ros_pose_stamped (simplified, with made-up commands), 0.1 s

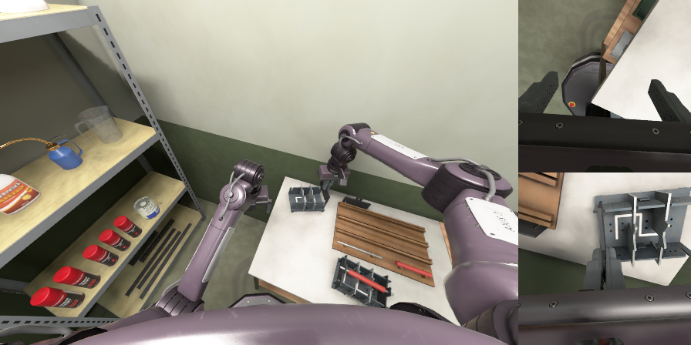R 570 -335 826, 1 0 -100, 5 100 0, 3. L 443 1 883, 0 0 -100, 0 -100 0, 110. Base. Camera 134 -7 1452, 65 -4 -76, -6 -100 0
right_pose: {position: {x: 0.5705, y: -0.3349, z: 0.8258}, orientation: {x: 0.024, y: 1.000, z: 0.000, w: 0.003}}
right_gripper: {position: 0.0031}
left_pose: {position: {x: 0.4435, y: 0.0011, z: 0.8829}, orientation: {x: -1.000, y: 0.000, z: 0.001, w: 0.001}}
left_gripper: {position: 0.1100}
base: {forward: 0.0000, left: 0.0000, turn_left: 0.000}

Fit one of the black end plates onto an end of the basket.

right_pose: {position: {x: 0.5700, y: -0.3357, z: 0.8126}, orientation: {x: 0.028, y: 1.000, z: 0.000, w: -0.002}}
right_gripper: {position: 0.0005}
left_pose: {position: {x: 0.4432, y: 0.0007, z: 0.8831}, orientation: {x: -1.000, y: 0.000, z: 0.001, w: 0.001}}
base: {forward: -0.0001, left: 0.0001, turn_left: 0.000}
